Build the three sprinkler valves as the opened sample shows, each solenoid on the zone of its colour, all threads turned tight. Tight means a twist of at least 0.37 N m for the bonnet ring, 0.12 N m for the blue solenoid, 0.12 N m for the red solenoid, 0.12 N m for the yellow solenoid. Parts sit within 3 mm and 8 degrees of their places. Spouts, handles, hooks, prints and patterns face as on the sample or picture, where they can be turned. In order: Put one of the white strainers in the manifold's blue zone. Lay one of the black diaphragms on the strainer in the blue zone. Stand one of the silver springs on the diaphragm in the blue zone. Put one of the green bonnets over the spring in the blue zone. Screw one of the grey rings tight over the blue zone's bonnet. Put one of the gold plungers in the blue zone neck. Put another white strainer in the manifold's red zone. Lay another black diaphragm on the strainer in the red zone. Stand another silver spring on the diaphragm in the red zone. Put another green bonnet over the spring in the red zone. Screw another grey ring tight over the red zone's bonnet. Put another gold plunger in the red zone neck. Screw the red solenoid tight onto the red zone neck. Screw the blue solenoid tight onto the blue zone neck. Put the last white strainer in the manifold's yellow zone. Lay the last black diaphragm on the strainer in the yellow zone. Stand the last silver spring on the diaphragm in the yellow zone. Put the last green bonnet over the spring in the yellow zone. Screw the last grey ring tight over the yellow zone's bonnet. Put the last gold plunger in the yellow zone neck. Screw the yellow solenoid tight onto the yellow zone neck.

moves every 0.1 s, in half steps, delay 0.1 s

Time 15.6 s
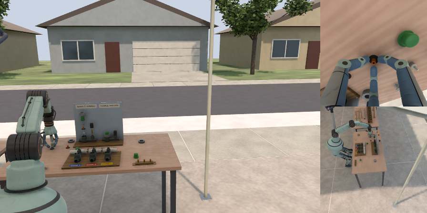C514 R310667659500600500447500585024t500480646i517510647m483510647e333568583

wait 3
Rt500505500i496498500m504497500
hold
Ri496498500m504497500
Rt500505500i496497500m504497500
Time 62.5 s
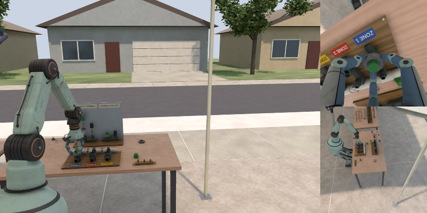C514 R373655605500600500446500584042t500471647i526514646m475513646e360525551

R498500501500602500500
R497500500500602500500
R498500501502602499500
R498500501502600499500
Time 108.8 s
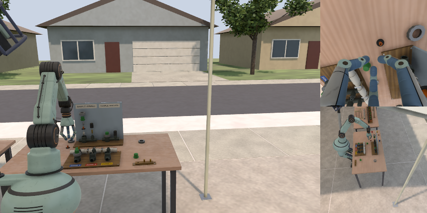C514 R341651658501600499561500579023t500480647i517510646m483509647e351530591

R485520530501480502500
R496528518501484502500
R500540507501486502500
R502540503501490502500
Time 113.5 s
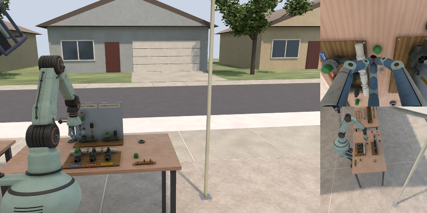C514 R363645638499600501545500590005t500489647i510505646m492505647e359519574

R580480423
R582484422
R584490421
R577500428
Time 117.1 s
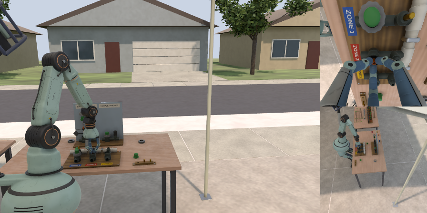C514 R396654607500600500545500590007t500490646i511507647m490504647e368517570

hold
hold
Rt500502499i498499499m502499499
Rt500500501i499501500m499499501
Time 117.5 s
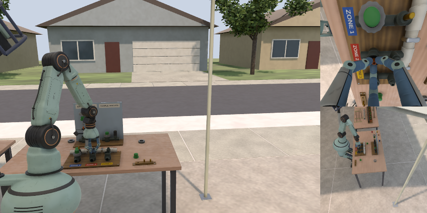C514 R396654607500600500545500590007t500489646i512506647m491505646e368517570

Rt500498500i501502500m497501501
Rt500496500i503503500m496502500
Rt500490499i509505499m490506499
Rt500491500i508504500m492506500
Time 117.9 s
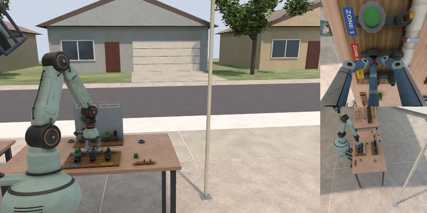C514 R396654607500600500545500590012t500486646i513508647m488506647e368517570

Ri505503500
Ri501500500m498502500
R500498500
R500494500
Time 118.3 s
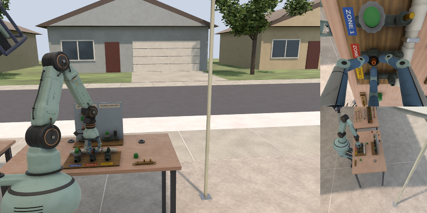C514 R396654607500600500545500590028t500478647i519511646m481511647e368517570

R498480501
R495462503
R482456516
R461456535
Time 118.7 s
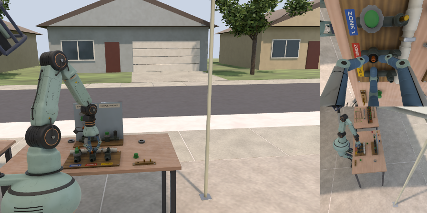C514 R395648608500600500545500590027t500478647i519511646m481511647e365515564

R439468553500498500500
R423482567
R414498576
R411508578500498503500
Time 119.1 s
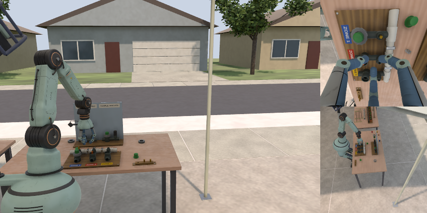C514 R381642621501600500544500590027t500478647i519511646m481511647e361515566

R412512577
R411514578501498502500
R409516579
R411516578501496502500
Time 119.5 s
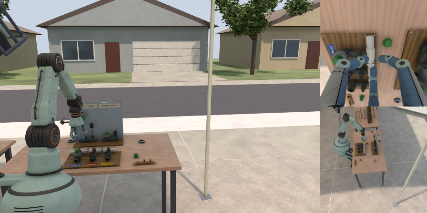C514 R361645637501600499543500591027t500478647i519511646m481511647e357521578

R411516578
R411516578501496502500
R411516578
R411516578503498500500
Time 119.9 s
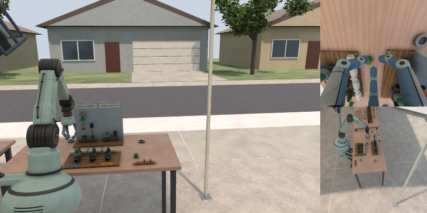C514 R344648652501600499540501592027t500478647i519511646m481511647e352527588

R414514579503496500500
R414514579
R414516583501498502500
R420516584501498502500
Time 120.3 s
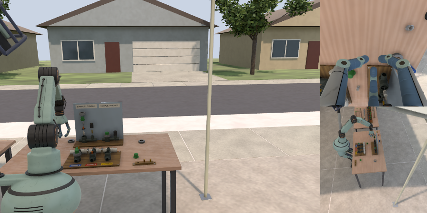C514 R324651670501600499538500592027t500478647i519511646m481511647e343540600

R432516583
R446518580
R463524568501498502500
R478534545
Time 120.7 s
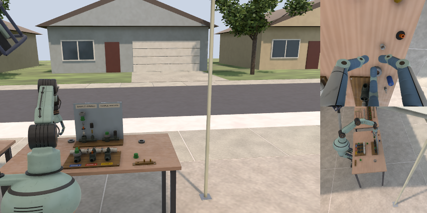C514 R308655689501600499537501593027t500478647i519511646m481511647e334563614

R489534525
R497522510
R500510503
R501504502
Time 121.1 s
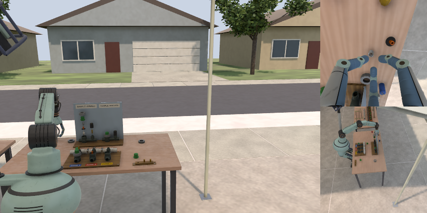C514 R306661694500600499537501593027t500478647i519511646m481511647e332570616

hold
hold
hold
hold
R498502497
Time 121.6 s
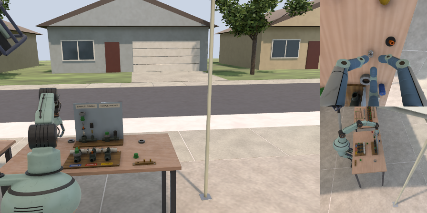C514 R306661694500600500537500593027t500478647i519511646m481511647e332570616

R497504495
R493512490
R491520487
R491522491
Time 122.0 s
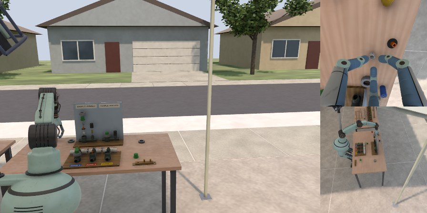C514 R305663693500600500537500593027t500478647i519511646m481511647e332569616

R497522495
R499518498
R500510500
hold
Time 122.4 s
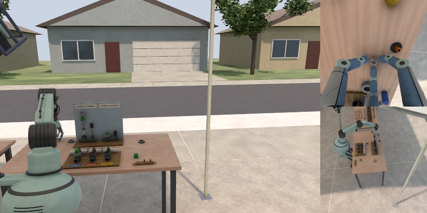C514 R304668692500600500537500593027t500478647i519511646m481511647e331571616

hold
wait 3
Rt500505500i496498500m504498500
hold
Rt500505500m504498500
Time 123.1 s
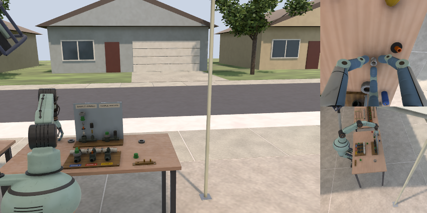C514 R304668692500600500537500593022t500482647i517510646m484509647e331571616

Rt500505500i496498500m504497500
Rt500505500i496498500m504497500
Rt500505500i496498500m504497500
Rt500505500i496498500m505498500
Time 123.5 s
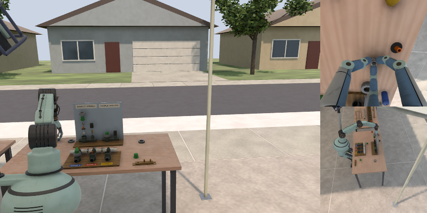C514 R304668692500600500537500593013t500487647i513508647m487507647e331571616

Rt500502499i498499499m503498498
Rt500503498i496497497m505497497
hold
R500498500
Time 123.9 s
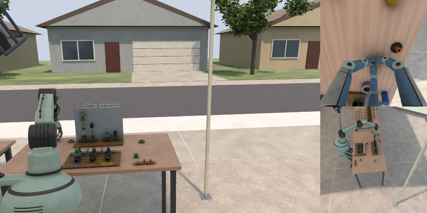C514 R304668692500600500537500593012t500487647i513507646m488507647e331571616

R500492500i496498498m504498498
R502476499
R502456496
R510444486
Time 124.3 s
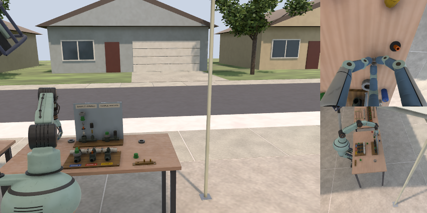C514 R304664691500600500537500593012t500487647i513507646m488507647e331569616

R519444472
R533454457
R549472441
R565482429
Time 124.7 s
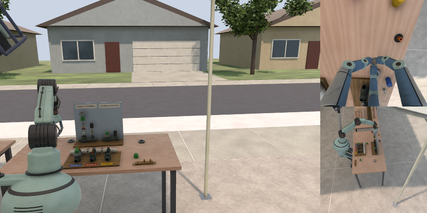C514 R311653682500600500537500593012t500487647i513507646m488507647e337552608

R578484423
R585486420
R587486418
R590484419
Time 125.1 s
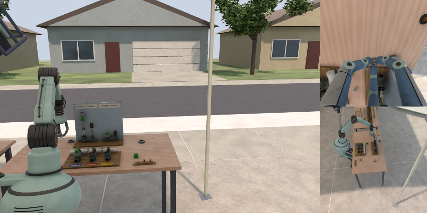C514 R327650667500600501537500593012t500487647i513507646m488507647e344538599

R592484419
R589486422
R591486421i496499499m504497498
R591484421
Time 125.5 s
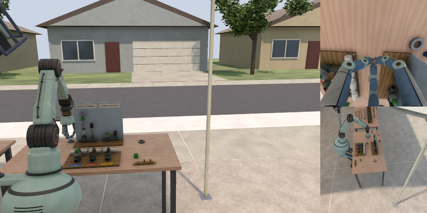C514 R347646650500600501537500593012t500487647i513507646m488507647e353526586

R591484421
R591486421
R591486421
R592486422
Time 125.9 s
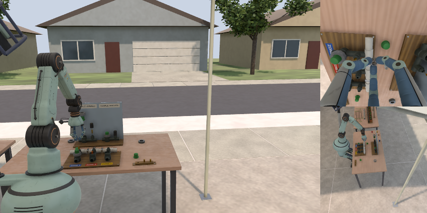C514 R369643630500600501537499593012t500487647i513508647m488507647e360517569

R590488423
R589494425
R584504428
R570518440
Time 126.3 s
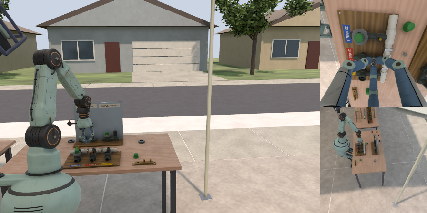C514 R388641613500600501537499593012t500487647i513508647m488507647e362513561

R548532461
R526532481
R511522495
R503512498
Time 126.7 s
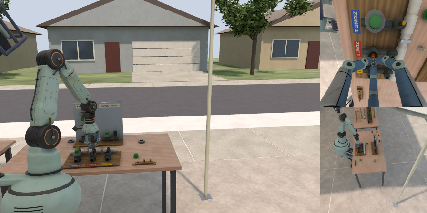C514 R395647607500600500537500593012t500487647i513508647m488507647e364514563

hold
R500502500
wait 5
R500502500
R502506499
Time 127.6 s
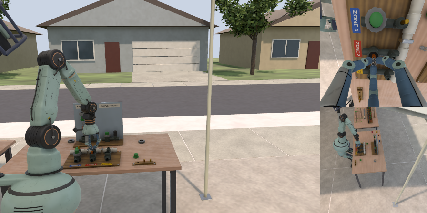C514 R396648607500600500537500593012t500487647i513508647m488507647e365515565

R500512497
R500518497i496497498m504499498
R500520500
R500520500
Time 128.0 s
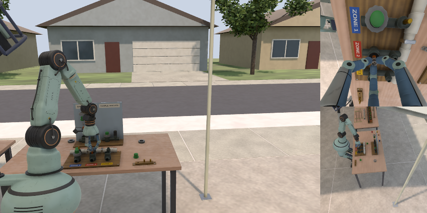C514 R396650607500600500537500593012t500487647i513508647m488507647e366516566

R500514500
R500508500
hold
hold
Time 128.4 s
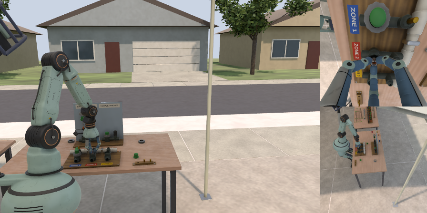C514 R396654607500600500537500593012t500487646i513507647m488507647e368517569

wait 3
Rt500501499i498499499m502499499
Rt500501500i499500500m501500500
Rt500498500i502501500m498501500
Rt500496500i504502500m496502500
Rt500488500i510506500m490505500
Rt500487500i510506500m489506500
Ri507504500m492504500
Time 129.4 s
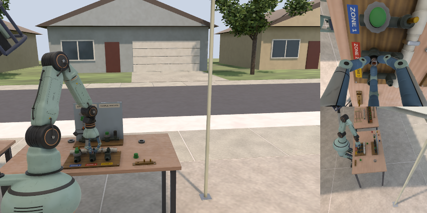C514 R396654607500600500537500593025t500480647i519510647m483510647e368517569

Rt500496500
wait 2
R500498500
R500494500
R498482501
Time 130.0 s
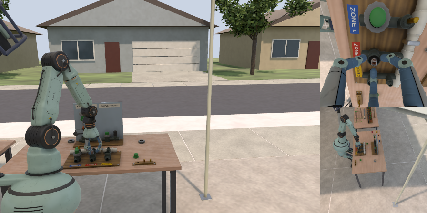C514 R396654607500600500537500593038t500473647i524513647m477513647e368517569

R496468505
R484460516500504500500
R467458536500506500500
R449466556498510501500
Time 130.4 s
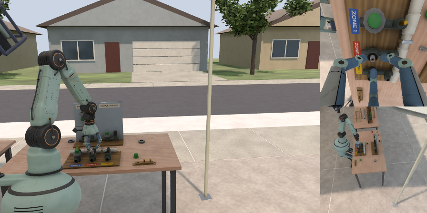C514 R393646610501600500539500592038t500473647i524513647m477513647e364514563

R438478571498512501500
R431490579501514502500
R426498585501518502500
R424508583501520502500
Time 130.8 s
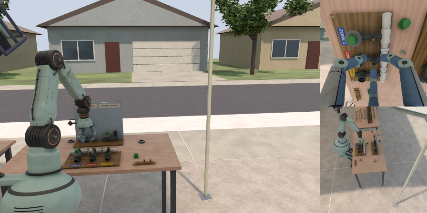C514 R379642626500600500548500588038t500473647i524513647m477513647e362516569

R428518581501520502500
R435534574501518502500
R447550560501516502500
R463558544503514500500
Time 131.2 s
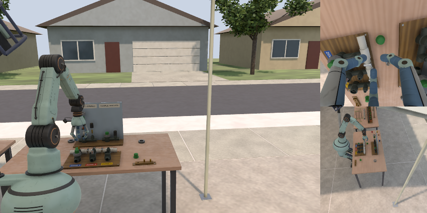C514 R365646641500600499558500581038t500473647i524513647m477513647e360521579

R480556524503512500500
R491542509501508502500
R498526501
R500512500
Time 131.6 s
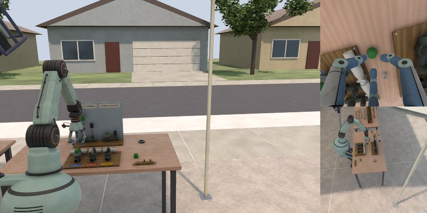C514 R360658647500600500566500575038t500473647i524513647m477513647e358529590

R502504499500502500500
hold
R500500500
hold
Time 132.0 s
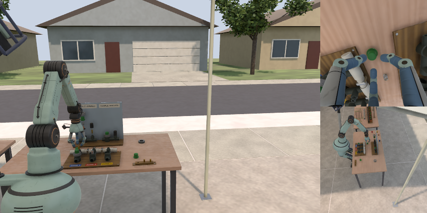C514 R360659647500600500566500575038t500473647i524513647m477513647e358529590

hold
R499502498
R496506498
R493516497
R492524496
R495528496
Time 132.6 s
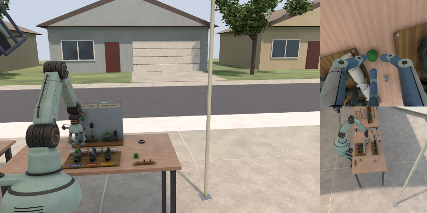C514 R359660646500600500566500575038t500473647i524513647m477513647e358530591

R497524500
R498516501
R500508500
R500504500
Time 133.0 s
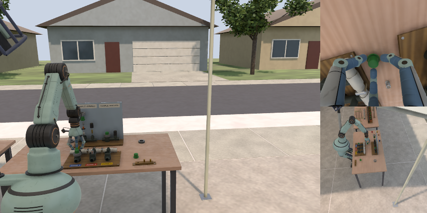C514 R358666646500600500566500575038t500473647i524513647m477513647e357532594

R500502500
hold
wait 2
Rt500505500i495498500m505498500
hold
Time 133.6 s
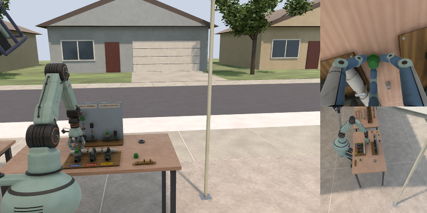C514 R358666646500600500566500575038t500473647i524513647m477513647e357533594

Rt500505500m505498500
Rt500505500i495497500m505497500
Rt500505500i496497500m504497500
Rt500505500i496497500m504497500
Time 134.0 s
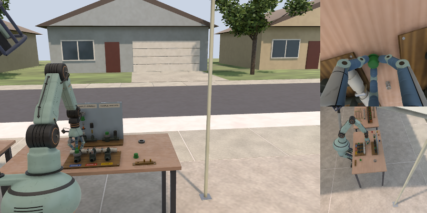C514 R358666646500600500566500575024t500480647i517510647m483510647e357533594

Rt500500499i495497500m500499500
Rt500503498i496498498m505497498
Rt500506497i493496496m508495496
Rt500506498i496498497m507497497
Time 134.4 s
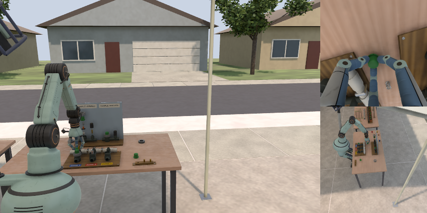C514 R358666646500600500566500575023t500480647i516509647m483510647e357532594

R500498500m506497497
R500494500
R502480499t500504499
R502462499
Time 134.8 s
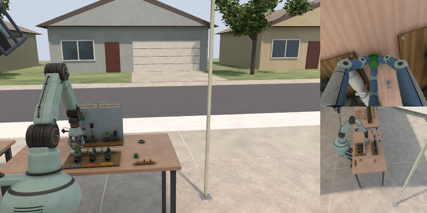C514 R358664646500600500566500575022t500481647i516509646m484510647e357531593

R507442493
R516424484
R528418470
R544424454500500500500
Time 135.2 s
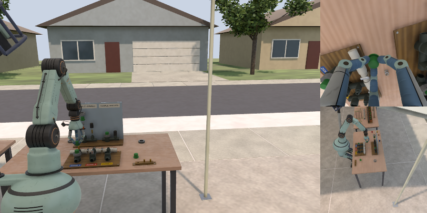C514 R362648642500600500566500575022t500481647i516509646m484510647e359523581

R557444439t500505498i494497498m506495497
R569464428i494496497
R573482423t500506498i493496497m507495497
R577494418t500506497
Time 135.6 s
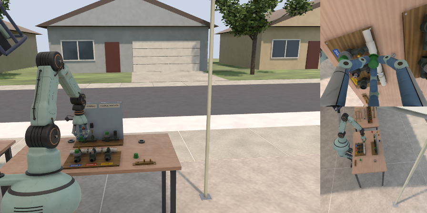C514 R376639627499600501566500575022t500481647i516509646m484510647e361515566

R575502422
R571506427
R559510438
R547516452
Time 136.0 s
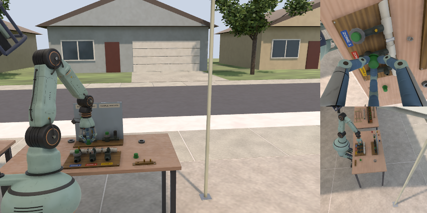C514 R390640613499600501566500575021t500481646i516509646m484510647e362513560

R531516468
R512512486t500505499i495497498m506495497
R505508497t500504498i496497498m506496497
R500504500m505496497
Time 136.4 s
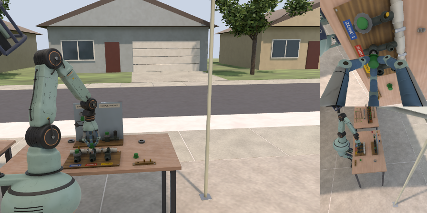C514 R396643607500600500566500575022t500481647i516509646m483510647e363513561

Rt500504498i496498498
R500500500
hold
hold
hold
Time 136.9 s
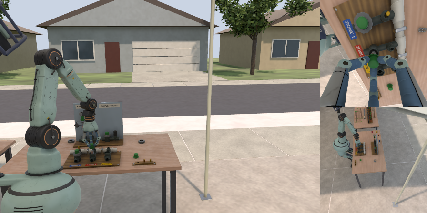C514 R396643607500600500566500575022t500481646i516509646m483510646e363513561

hold
R500502500
R500508500
R500516500
R500522500
R500528500
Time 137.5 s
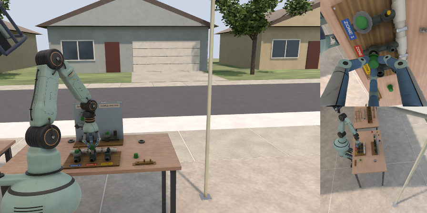C514 R396646607500600500566500575022t500481646i516509646m483510646e364514562

R500526500
R500518500
R498510501
R500506503
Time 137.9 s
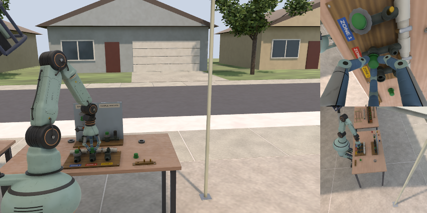C514 R396650607500600500566500575022t500481646i516509646m483510646e366516566

R498504504
R496502501
R497502495
R500502493
